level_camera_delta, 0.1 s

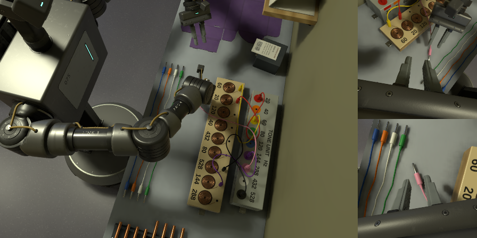R 65 1063 543, -11 87 49, 98 0 22, 26. L 86 926 690, 23 74 -63, -94 0 -34, 22. Base. Camera 1138, 0 93 36, 100 0 0

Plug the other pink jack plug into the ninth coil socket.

R500500499500500500500 L500500500 B500500500
